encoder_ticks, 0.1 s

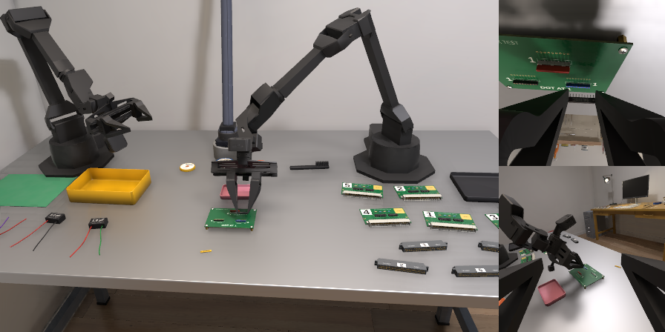R joints 59 -23 160 -1 -43 -174, 233 -173 193, 50 86 -7, 86 -50 -10, 66. L joints 69 25 105 122 -49 -72, 350 88 37, 69 0 -73, -1 100 0, 22. Camera 1103 215 526, -88 -13 -45, -12 99 -5
2724,1783,3873,2037,1559,71,66,2829,2330,3239,3438,1487,1230,22

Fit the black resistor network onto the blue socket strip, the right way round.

2724,1783,3873,2037,1559,71,66,2827,2343,3230,3436,1484,1230,20
